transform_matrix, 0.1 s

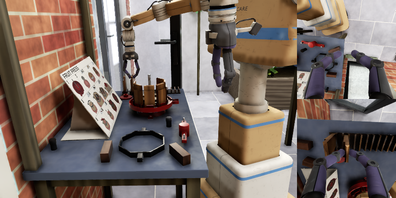R 330 -642 112, 0 0 -100, -94 35 0, 8, tips 0 -12 146, 0 13 147. L 310 245 276, -9 -6 -99, 23 97 -8, 22, tips 0 19 146, 0 -19 146. Base. Camera 651 739 441, -27 -91 -32, -95 31 -5
right matrix: -0.352 -0.936 0.002 0.330 -0.936 0.352 0.001 -0.642 -0.001 -0.002 -1.000 0.112; gripper: 0.008; thumb: 0.000 -0.012 0.146; index: 0.000 0.013 0.147
left matrix: -0.968 0.233 -0.092 0.310 0.239 0.969 -0.060 0.245 0.075 -0.080 -0.994 0.276; gripper: 0.022; thumb: 0.000 0.019 0.146; index: 0.000 -0.019 0.146
base: 0.000 0.000 0.000

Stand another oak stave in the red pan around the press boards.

right matrix: -0.353 -0.936 0.005 0.329 -0.936 0.353 -0.002 -0.642 0.000 -0.005 -1.000 0.113; gripper: 0.000; thumb: 0.000 -0.007 0.145; index: 0.000 0.008 0.145
left index: 0.000 -0.020 0.146
